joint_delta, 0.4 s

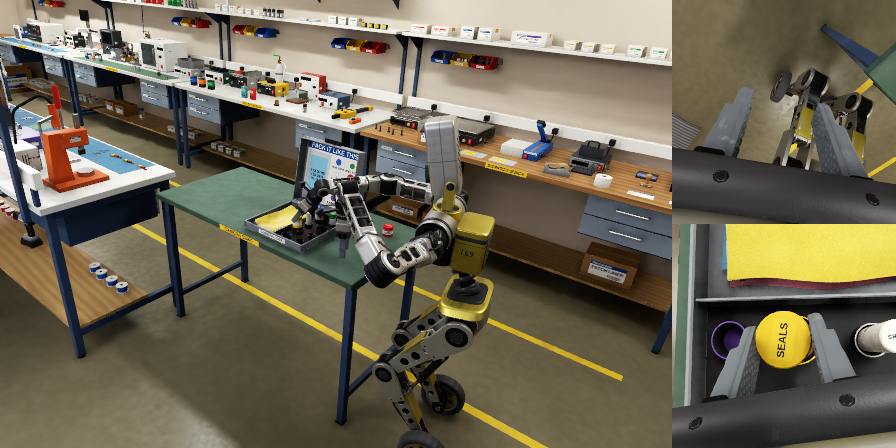R joints 90 10 -94 48 68 -62 47, 704 -93 87, 57 -2 -82, -3 -100 0, 40. L joints 145 79 -109 120 118 -115 61, 291 339 251, 0 0 -100, 26 -97 0, 51. Torso joints 316. Base. Camera -231 1607 1019, 36 -82 -44, -90 -42 5

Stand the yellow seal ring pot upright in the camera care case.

R498498500494500503497490
